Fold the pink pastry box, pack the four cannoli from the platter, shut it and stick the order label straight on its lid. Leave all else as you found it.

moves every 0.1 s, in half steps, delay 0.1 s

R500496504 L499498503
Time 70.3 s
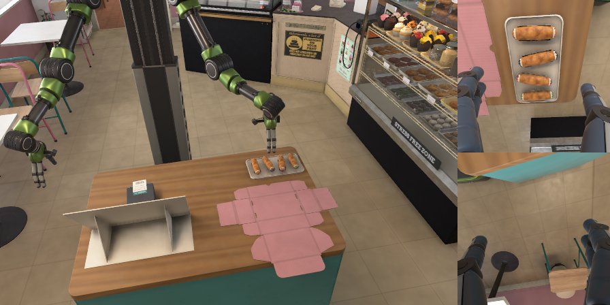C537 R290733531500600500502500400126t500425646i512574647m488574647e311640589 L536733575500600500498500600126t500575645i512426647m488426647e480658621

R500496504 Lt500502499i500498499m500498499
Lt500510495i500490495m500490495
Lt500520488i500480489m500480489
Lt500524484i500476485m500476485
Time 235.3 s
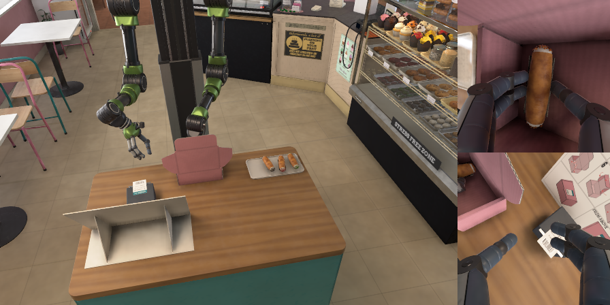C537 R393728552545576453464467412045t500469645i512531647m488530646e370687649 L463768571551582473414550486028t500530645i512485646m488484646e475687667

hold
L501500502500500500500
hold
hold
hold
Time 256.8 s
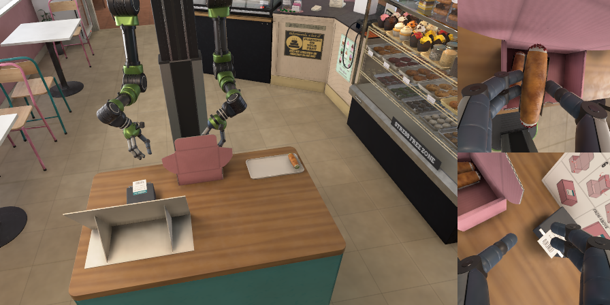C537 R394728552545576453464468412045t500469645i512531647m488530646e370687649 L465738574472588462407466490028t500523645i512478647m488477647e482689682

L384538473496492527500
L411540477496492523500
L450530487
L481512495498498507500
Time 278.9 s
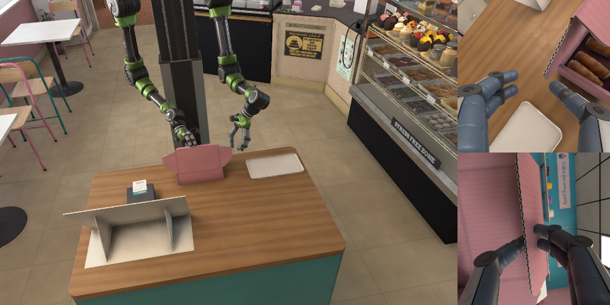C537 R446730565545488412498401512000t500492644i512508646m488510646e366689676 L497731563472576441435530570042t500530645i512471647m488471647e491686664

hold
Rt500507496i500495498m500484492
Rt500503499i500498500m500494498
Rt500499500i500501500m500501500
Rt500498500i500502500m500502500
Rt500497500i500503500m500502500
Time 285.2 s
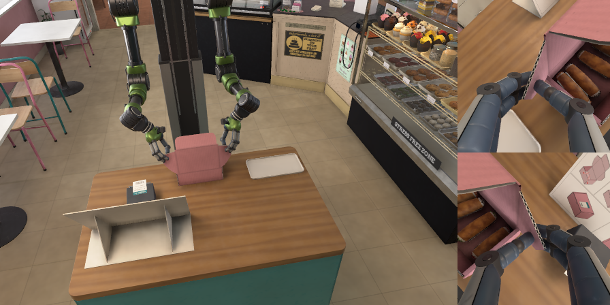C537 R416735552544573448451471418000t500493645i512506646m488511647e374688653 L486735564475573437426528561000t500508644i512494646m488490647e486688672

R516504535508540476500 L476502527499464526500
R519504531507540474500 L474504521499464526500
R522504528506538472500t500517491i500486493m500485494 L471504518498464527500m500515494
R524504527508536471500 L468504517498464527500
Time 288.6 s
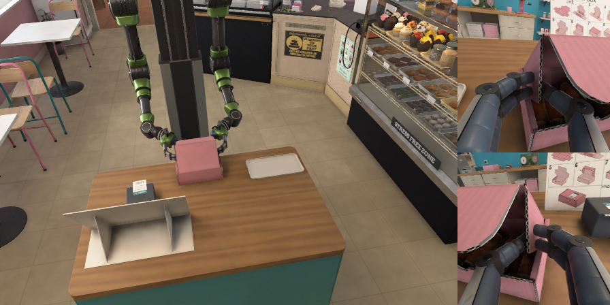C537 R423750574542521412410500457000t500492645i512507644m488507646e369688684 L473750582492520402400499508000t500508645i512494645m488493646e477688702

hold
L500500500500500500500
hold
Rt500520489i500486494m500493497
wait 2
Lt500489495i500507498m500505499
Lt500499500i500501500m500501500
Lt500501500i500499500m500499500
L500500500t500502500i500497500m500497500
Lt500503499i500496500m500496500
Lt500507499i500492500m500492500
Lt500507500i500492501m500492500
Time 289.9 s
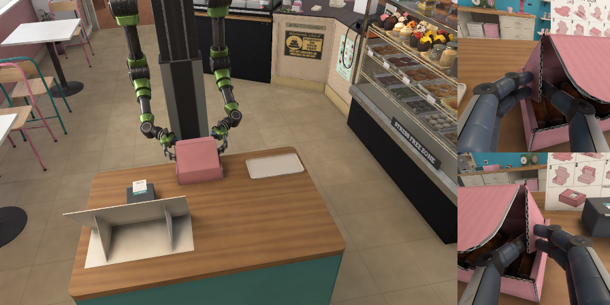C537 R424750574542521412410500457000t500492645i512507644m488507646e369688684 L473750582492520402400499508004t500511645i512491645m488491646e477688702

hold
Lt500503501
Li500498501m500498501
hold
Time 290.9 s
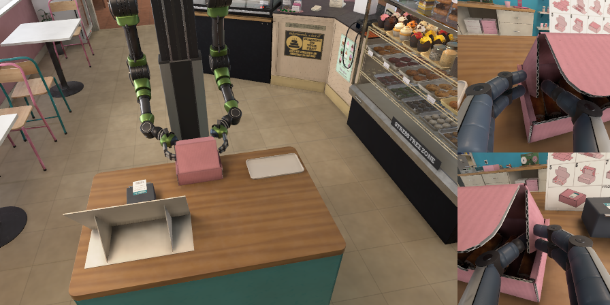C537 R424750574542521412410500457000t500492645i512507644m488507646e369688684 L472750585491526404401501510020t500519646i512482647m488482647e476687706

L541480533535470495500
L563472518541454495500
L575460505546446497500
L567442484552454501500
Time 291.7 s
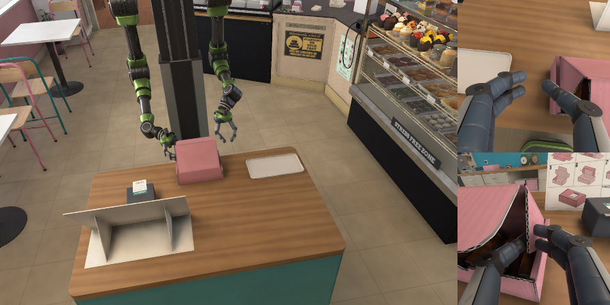C537 R424750574542521412410500457000t500492645i512507644m488507646e369688683 L487736586516572432402503480020t500519646i512482647m488482647e476686711

L433456417544528545500
L413484420536528548500
L399512430530524548500
L396532438523518547500
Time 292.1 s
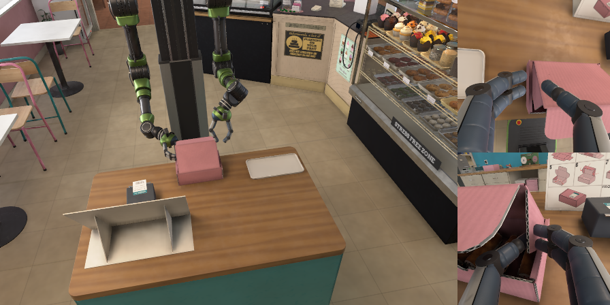C537 R424750574542521412410500457000t500492645i512507644m488507646e369688684 L477728572489588454402483492020t500519646i512482647m488482647e482689683

L393546447520514546500
L409548461515510537500
L442538484510506524500
Rt500521488i500486495m500493498 L472528505503502512500
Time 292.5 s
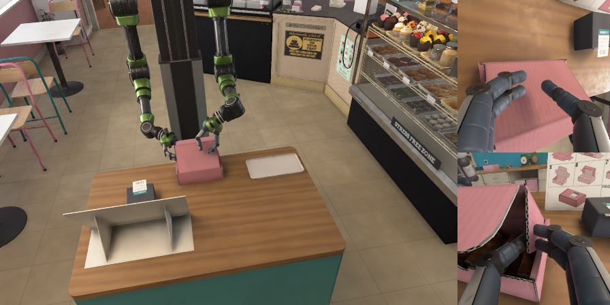C537 R424750574542521412410500457000t500492645i512507644m488507646e369688684 L459734563462587468409459497020t500519646i512482647m488482647e484687666

L491520516
L497516519
hold
hold
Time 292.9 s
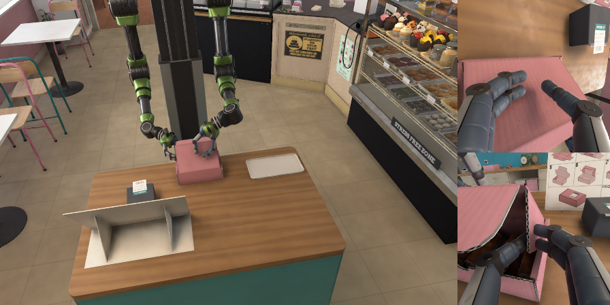C537 R424750574542521412410500457000t500492645i512507645m488508646e369688684 L455738564458585470411455497020t500519646i512482647m488482647e484687666

hold
Rt500512494i500492497m500496499
Rt500501500i500499500m500499500
Rt500499500i500501500m500501500
Rt500498500i500503500m500503500
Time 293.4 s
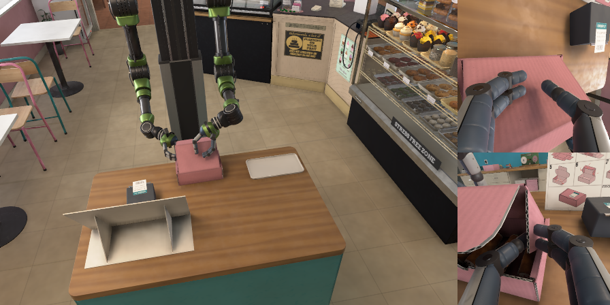C537 R424751574542521412410500457000t500492646i512507645m488508646e369688684 L455739564458585470411455497020t500519646i512482647m488482647e484687666

Rt500497499i500504500m500504500
Rt500492500i500508501m500508500 Lm500499500
Rt500484500i500517501m500515500
Rt500484500i500516501m500516500
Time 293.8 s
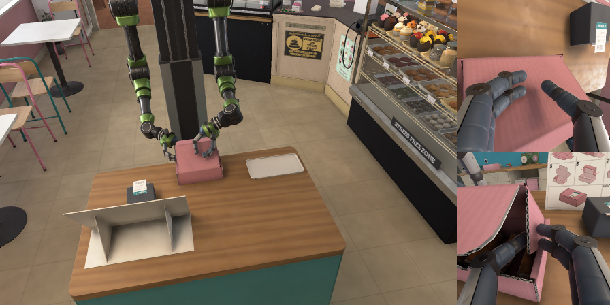C537 R424751574542521412410500457012t500485646i512514645m488514646e369688684 L455739564458585470411455497020t500519646i512482647m488483646e484687666

hold
hold
Rt500498500
hold
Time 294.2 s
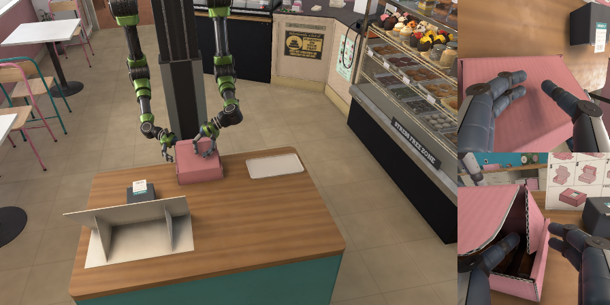C537 R424751574542521412410500457038t500472646i512527646m488527647e369688684 L455739564458585470411455497020t500519646i512482647m488482646e484687666

R492496518
R477488550
R470482583499498503500 Lm500498500
R477478606496494512500
R497474607495490526500
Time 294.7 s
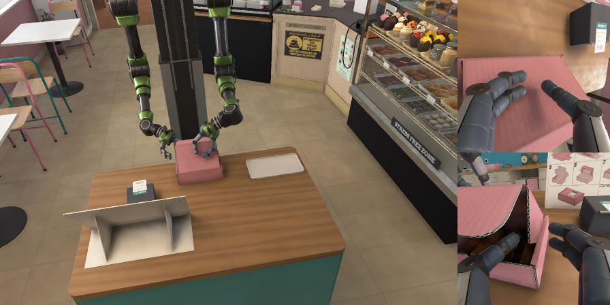C537 R421749580542522412410500457040t500471646i512528646m488528647e368687691 L455739564457585470411455497020t500519646i512482647m488482646e484687667

R513470594492484544500
R525466574491480553500 Lm500499501
R531464557490480556500
R532466543490482551500
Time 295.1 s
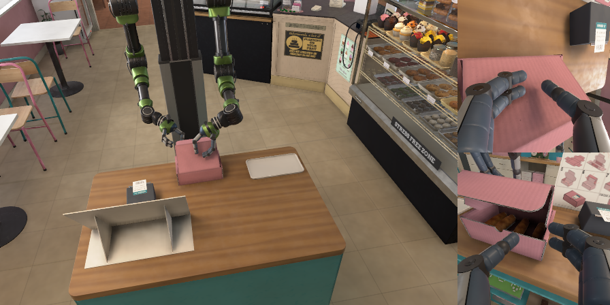C537 R422745597544528415416479450040t500471646i512528646m488528647e361681706 L455739564457585470411455497020t500519646i512482647m488482646e484687666

R532468532492484544500
R533472524492484540500
R535474518492484540500
R538476515493484542500
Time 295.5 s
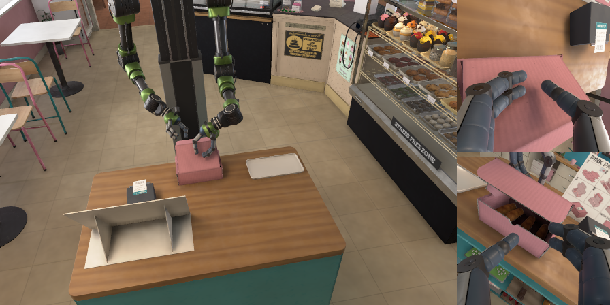C537 R428740603544536418431454443040t500471646i512528646m488528647e349678706 L455739564458585470411455497020t500519646i512482647m488482647e484687666

R543476511493484543500
R547476505491482549500
R555478498490480558500
R558480490487478565500
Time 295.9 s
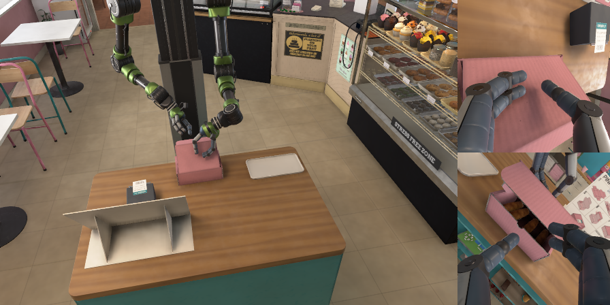C537 R435736605542544421452437440040t500471646i512528646m488528647e343680697 L455739564458585470411455497020t500519646i512482647m488482647e484687666

R559486481487478570500
R555496470488478567500
R550512459489480560500
R541526456492484546500
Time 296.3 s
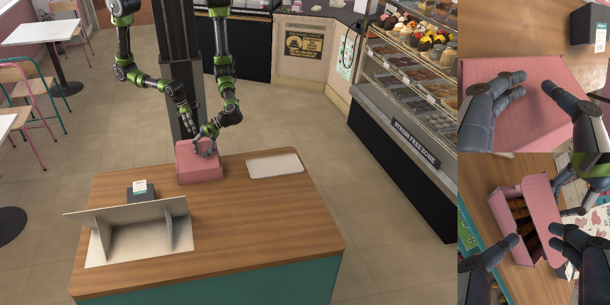C537 R445734602534553422489420441040t500471646i512528646m488528647e352686682 L455739564458585470411455497020t500519646i512482647m488482647e484687666

R525536466496492527500
R511540479
R502540484501500504500
R502538482 L498500505
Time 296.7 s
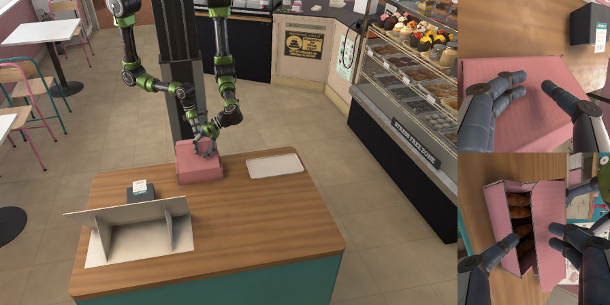C537 R450740595528556422510418444040t500471646i512528646m488528647e363689675 L455739564457585470411455497020t500519646i512482647m488482647e484687667

R503538480 L498504507
R503538480 L498508512
R503540481 L497512514
R501542487 L497516519
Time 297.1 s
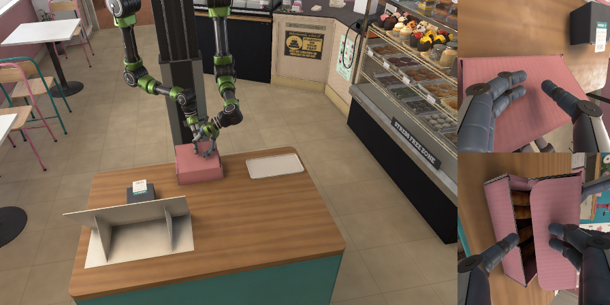C537 R451746592527557422510418444039t500471646i512528646m488528646e366689673 L455739565458585469411455497020t500519646i512482647m488482647e484687667

R500544496m500501501 L495520519
R499544503 L495522521
R497544510m500502501 L497524519
R495532521m500504502 L496524517
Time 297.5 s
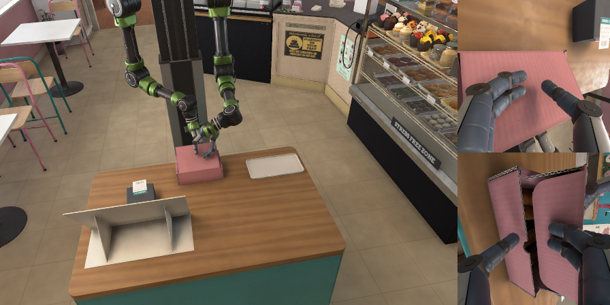C537 R451754591527557422510418444038t500471646i512528646m488525646e368689672 L455742567457585469411455497020t500519646i512482647m488482647e483688669

R492508546 L497522514
R471480559m500505502 L496522512
R433460554497500499500m500506501 L496526512m500497501
R395456533494500500500m500501500 L497528510
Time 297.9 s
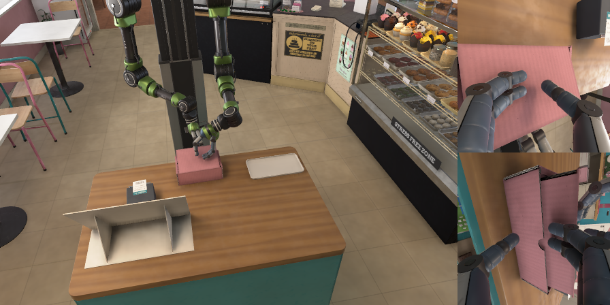C537 R449757597527557422510418444040t500471646i512528646m488528647e364689674 L455746569457585469411455497019t500519646i512482647m488483646e483688671

R373462505489502500500m500499499 L497530510
R366470482487502501500 L497530508m500496502
R365478463485504500500 L497532508m500495502
R371484452486504501500 L498526507
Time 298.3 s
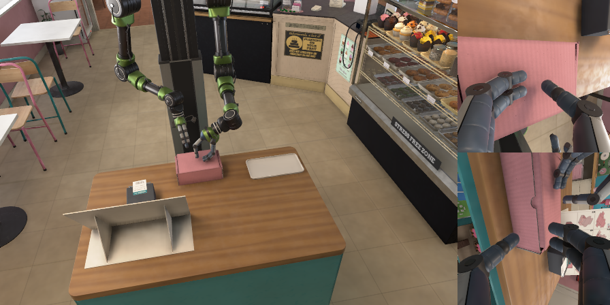C537 R430750599527553420510416447040t500471646i512528646m488529647e350685686 L454750570457585470411455497019t500519646i512482647m488483646e483688670

R377490443487504501500 Lm500495502
R384494436487504501500 L502500506
R387498426487504501500 L508474503503498497500m500491503
R392502418486504501500 L515456500507498491500m500490503
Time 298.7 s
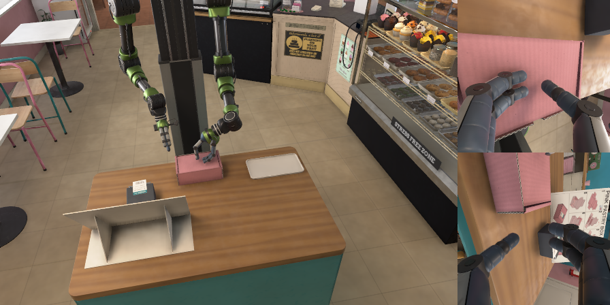C537 R408748590526548416509412453040t500471646i512528646m488528647e354682700 L454752571458585470411455497018t500519646i512482647m488486645e483688670

R397506407486504501500 L520450496513496480500
R406514397486504501500 L525462497521496472500m500502500
R417522387486504501500 L529472497524496467500m500504499
R433530380487506501500 L535480495525494464500m500505499
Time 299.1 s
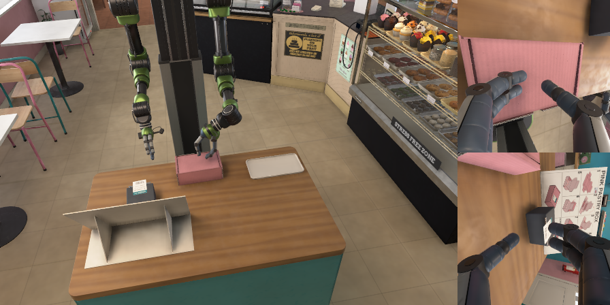C537 R393749577525542413508409459040t500471646i512528646m488528647e369685698 L457746571464590474408462494022t500519646i512482647m488477648e483688670

R453540376490504502500 L538484494525494464500m500503499
R473538394492504501500 L545488493527494464500
R487524434 L550492495527494464500
L546496497522496470500
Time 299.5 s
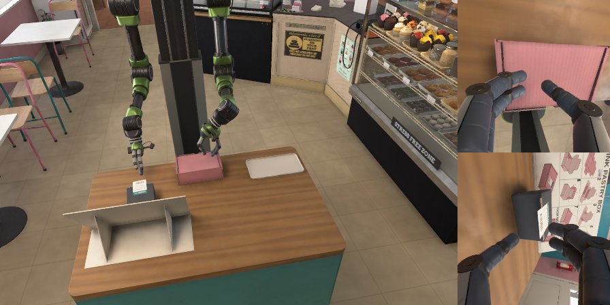C537 R381755553523535409508406466040t500471646i512528646m488528647e373689679 L465743569487599489402486486020t500519646i512482647m488482647e483687665

hold
L513496501505498491500
hold
L501500502
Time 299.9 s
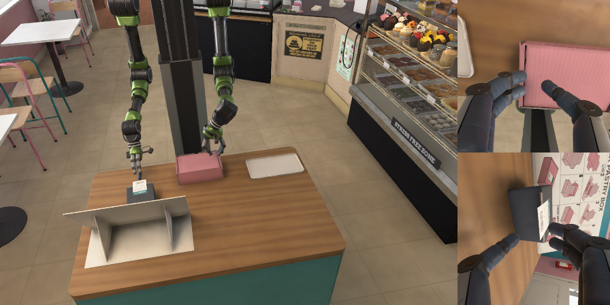C537 R381756550522534409508406467040t500471646i512528646m488528647e372689676 L471743569500600499401500483020t500519646i512482647m488482647e483685659

hold
hold
hold
R501498504
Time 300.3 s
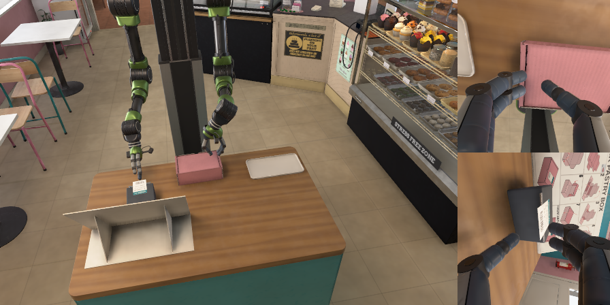C537 R381756550522534409508406467040t500471646i512528646m488528647e372689676 L471743569501600499402501483020t500519646i512482647m488482647e483685659

hold
hold
hold
R505504479t500504500i500498501m500496500
